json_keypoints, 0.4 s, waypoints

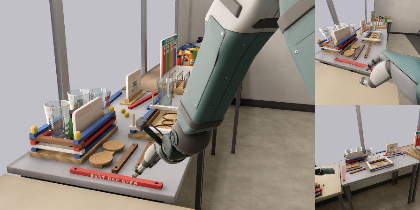R 35 -572 912, 47 -45 -76, -76 -65 -8, 14, tips 15 26 124, 15 67 126, 7 43 74. Base. Camera 352 32 1312, -49 -81 -32, -86 52 1
{"arm": {"points": [-21.5, -518.1, 1003.9, 47.3, -560.6, 913.7, 21.8, -582.6, 910.9], "thumb": [14.9, 26.3, 124.3], "index": [15.1, 67.1, 125.6], "middle": [6.7, 43.1, 74.1]}, "base": [0.0, 0.0, 0.000]}

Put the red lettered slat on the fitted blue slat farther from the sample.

{"arm": {"points": [-21.0, -648.9, 967.0, 48.4, -691.8, 877.5, 23.5, -714.0, 875.1], "thumb": [15.4, 25.9, 124.3], "index": [14.8, 67.1, 124.9], "middle": [6.6, 43.1, 74.2]}, "base": [-0.1, 0.0, 0.000]}
